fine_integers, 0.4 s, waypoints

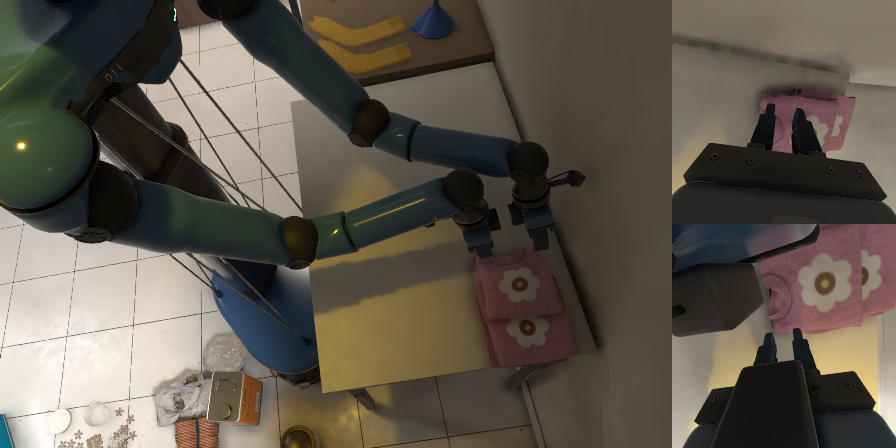R 605 71 115, 28 1 -96, 41 -90 12, 26. L 709 120 114, 33 -18 -93, 40 -86 31, 26. Base. Camera 587 -365 1108, -27 35 -89, 93 35 -14
60514,7098,11478,29800,6709,4308,2594,70926,12013,11447,27785,6601,4158,2611,0,0,0

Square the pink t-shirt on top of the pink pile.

60627,6881,11840,29919,6701,4279,2594,71050,11894,11809,27914,6612,4135,2611,2,-1,1
